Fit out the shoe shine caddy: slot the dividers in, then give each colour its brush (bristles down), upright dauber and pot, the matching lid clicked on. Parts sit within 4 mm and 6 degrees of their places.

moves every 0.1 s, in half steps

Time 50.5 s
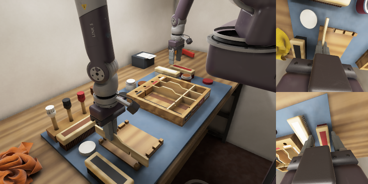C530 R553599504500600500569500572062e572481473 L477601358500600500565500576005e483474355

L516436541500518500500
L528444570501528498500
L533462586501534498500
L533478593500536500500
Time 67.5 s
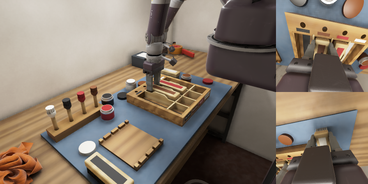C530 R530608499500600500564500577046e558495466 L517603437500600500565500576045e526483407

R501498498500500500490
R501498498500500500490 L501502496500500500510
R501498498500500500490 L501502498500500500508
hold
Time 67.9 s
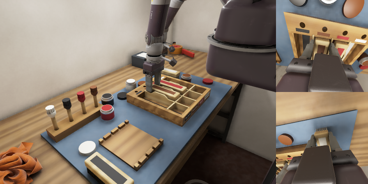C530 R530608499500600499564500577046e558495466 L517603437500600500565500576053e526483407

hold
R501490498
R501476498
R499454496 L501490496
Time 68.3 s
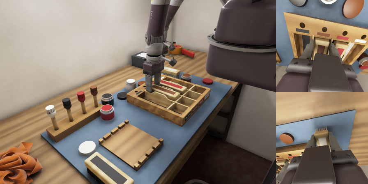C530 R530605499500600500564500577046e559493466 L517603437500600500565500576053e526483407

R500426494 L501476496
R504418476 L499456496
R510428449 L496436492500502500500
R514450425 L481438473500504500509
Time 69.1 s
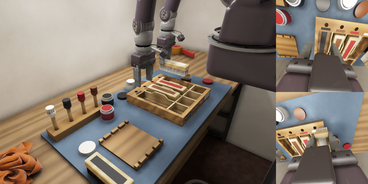C530 R535586471500600500564500577046e558466453 L503589419500600501569499572062e517467397

R518502411 L434500411498506499500
R513512435 L436500412499506502500
R506520468 L439500409499506502500
R503518490 L444500406497506501500
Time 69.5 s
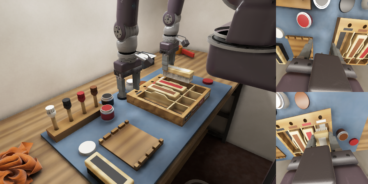C530 R537590460500600500564500577046e555466447 L489589400501600501572499569062e505465385

R503508499 L449500404497506501500
L454500401499506502500
L462500397499508502500
L467500395497504501500
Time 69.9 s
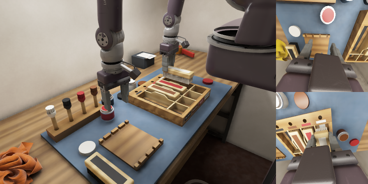C530 R537590460500600500564500577046e555467447 L480589378500600501576499565062e494464371

L469498393497498501500
Re501502498 L471500394498490499500e457498425
L473500395498484499500
L473500395499482502500
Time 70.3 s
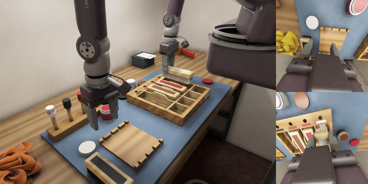C530 R537590460500600500564500577046e555467447 L474589358501600500571499570062e486463354

L473500395499482502500
L476512406500488500500
L481536429
L489548455
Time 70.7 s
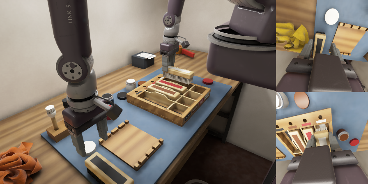C530 R537590460500600500564500577046e555467447 L468594338501600501565499576062e481467337

L498540480
L501524496
hold
L504500499
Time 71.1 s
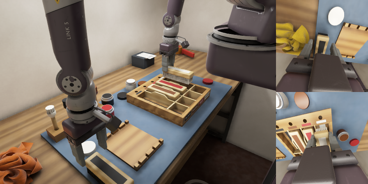C530 R537590460500600500564500577046e555467447 L467599337500600500565500576062e479473336

hold
hold
hold
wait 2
R504498501 L504498501
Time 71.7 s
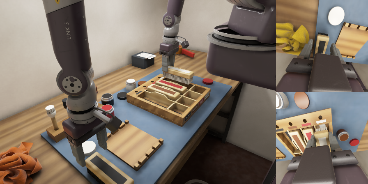C530 R537590460500600500564500577046e555467447 L468599336500600500565500576062e479473336

R503500503 L503498503
hold
R504498501
hold
hold
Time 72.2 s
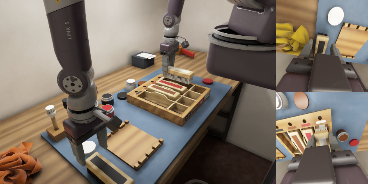C530 R537591460500600500564500577046e555467447 L468599337500600500565500576062e479473336

R504506501 L504512501
R506518502 L504528501
R504532501 L504536501e499538502
R502542501 L504534501
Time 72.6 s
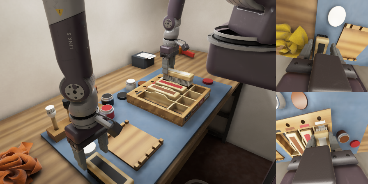C530 R537594461500600500564500577046e555471448 L468603337500600500565500576062e479478336

R502544501 L504518499
R502540501 L503502499500500500460
R503530499 L504500499500500500460
R502514501 L503498499500500500460
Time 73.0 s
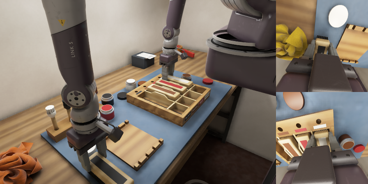C530 R537604461501600500564500577046e553480450 L468607337500600500565500576045e479481336

L502498501500500500490
R503504499500500500510 L502498501499498502490
R503504499500500500508 L502498501500500500490
L502498501500500500500
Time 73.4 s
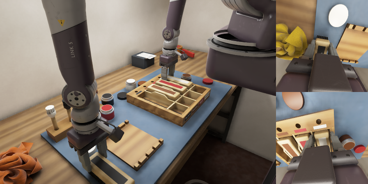C530 R537605460501600500564500577055e553480450 L468607337501600500565500576045e478481336

R502498501
L502496501
L502484501
R504496501 L504468506500502500500
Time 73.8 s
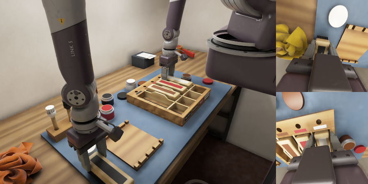C530 R537605460500600500564500577054e553480450 L468607337500600500565500576045e479479336

R504484501 L510454533500512500500
R504470501e502488501 L516448562500522500500e525454552
R506456502500498500500 L520458582500530500500
R513448504500494500500 L522472593501534498500
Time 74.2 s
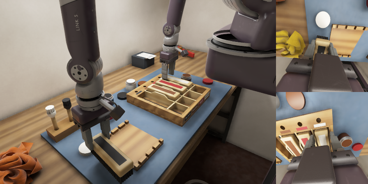C530 R538601461500600500564500577054e554475449 L470597346499600500573500568045e483470346

R543452516500490500500 L521482597501534498500
R574464530500488500517 L521486599500532500500
R593476538500488500500 L522486602500520500500
R598486540500488500500 L526486601
